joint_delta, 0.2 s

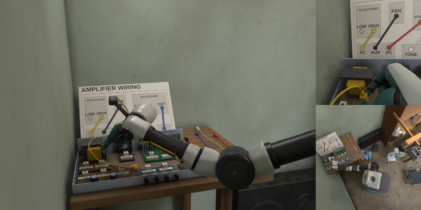R joints 69 -14 54 -30 -63 82, 814 -120 91, 56 36 -75, 54 -84 -1, 1, tips 17 35 124, 16 57 125, 6 45 63, -10 43 56, -22 41 51. Torso joints 188. Base. Camera 212 558 440, 48 -85 -22, -87 -49 -2

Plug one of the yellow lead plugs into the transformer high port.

R505503453491541525499t502523490i505477490m500500500r500500500l501499501 B500500500
